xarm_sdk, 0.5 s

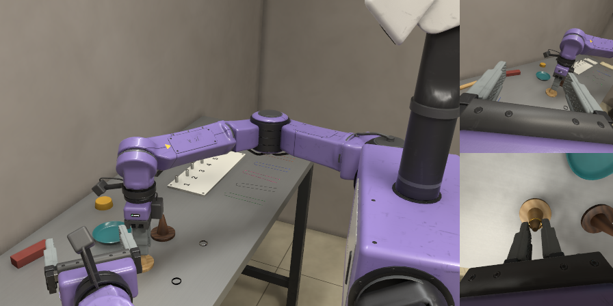R 553 -120 52, 0 0 -100, 23 -97 0, 20. L 512 147 252, 60 -80 -7, -80 -60 0, 94. Camera 173 667 683, 21 -88 -43, -97 -25 3
right.set_servo_cartesian([552.6, -120.2, 52.4, 180.0, 0.2, 13.1])
right.set_gripper_position(182)
left.set_servo_cartesian([511.8, 147.3, 251.5, -179.6, -86.0, -53.4])
left.set_gripper_position(850)

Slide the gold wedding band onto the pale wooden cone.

right.set_servo_cartesian([552.0, -120.9, 43.8, 180.0, 0.2, 13.1])
right.set_gripper_position(129)
left.set_servo_cartesian([511.6, 147.3, 251.7, -179.5, -86.0, -53.5])
